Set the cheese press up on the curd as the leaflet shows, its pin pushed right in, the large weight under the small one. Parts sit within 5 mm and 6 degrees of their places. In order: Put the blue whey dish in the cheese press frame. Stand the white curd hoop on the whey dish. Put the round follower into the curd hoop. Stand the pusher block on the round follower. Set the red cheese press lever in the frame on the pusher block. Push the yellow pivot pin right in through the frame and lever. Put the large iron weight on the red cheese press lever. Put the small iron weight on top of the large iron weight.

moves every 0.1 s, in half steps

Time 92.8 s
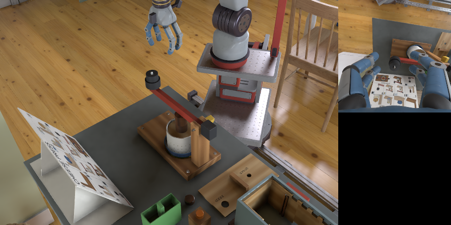C542 R487679536500600500573500432069t519457647i518543647m482543647r482457646e550592602

hold
hold
hold
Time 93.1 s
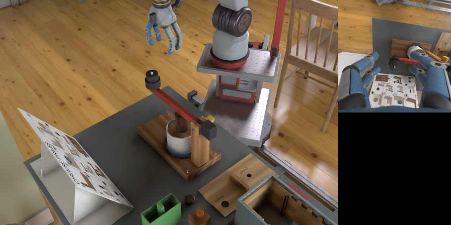C542 R487679536500600500574500432069t519457647i518543647m482543647r482457646e550592602

done
